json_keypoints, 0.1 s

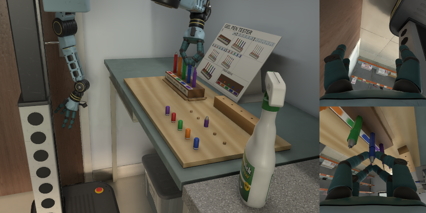R 483 -190 1061, -26 -33 -91, 79 -61 0, 9, tips 18 -14 130, 19 11 130, -19 6 131, -19 -5 131. L -20 284 642, -51 8 -86, 27 -93 -25, 112, tips 19 66 131, 19 -66 131, -19 -66 131, -19 66 131. Base. Camera 15 -1149 1323, 32 86 -40, 94 -32 5
{"right": {"points": [514.5, -151.0, 1170.1, 471.8, -181.6, 1061.3, 494.5, -199.4, 1061.1], "thumb": [18.2, -13.7, 130.5], "index": [18.6, 11.3, 130.4], "middle": [-18.6, 5.7, 130.8], "ring": [-18.6, -5.5, 131.0]}, "left": {"points": [40.8, 273.6, 745.5, -2.4, 222.3, 626.2, -37.4, 345.0, 658.8], "thumb": [18.6, 66.1, 131.1], "index": [18.6, -66.1, 131.0], "middle": [-18.6, -66.1, 131.0], "ring": [-18.6, 66.1, 131.0]}, "base": [0.0, 0.0, 0.000]}

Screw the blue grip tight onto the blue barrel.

{"right": {"points": [526.4, -170.8, 1169.5, 474.9, -172.6, 1060.7, 479.5, -192.1, 1060.7], "thumb": [18.3, -7.2, 127.5], "index": [18.6, 0.9, 125.5], "middle": [-18.6, -6.2, 124.5], "ring": [-18.6, 7.6, 124.6]}, "left": {"points": [40.6, 273.2, 745.6, -2.6, 222.1, 626.2, -37.6, 344.8, 658.9]}, "base": [0.0, 0.2, 0.000]}
